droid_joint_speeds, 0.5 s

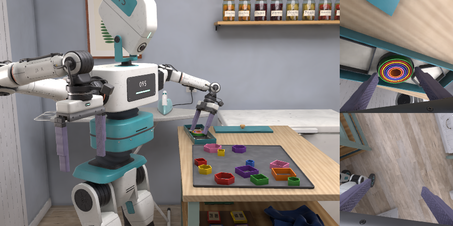R joints 36 108 -23 104 108 -100 7, 308 -522 1096, 0 0 -100, 0 -100 0, 128. L joints 86 116 -105 85 -71 94 -145, 123 585 897, -17 -42 -89, 93 -38 0, 92. Torso joints 391. Base. Camera 975 -1213 1418, -49 85 -21, 87 50 -1

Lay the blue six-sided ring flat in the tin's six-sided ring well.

[-0.01, 0.00, 0.01, 0.00, 0.00, 0.00, 0.00, 0.00, -0.01, 0.01, 0.26, 0.15, 0.02, 0.19, 0.21, 0.28, -0.001, 0.000, 0.000, 0.000]
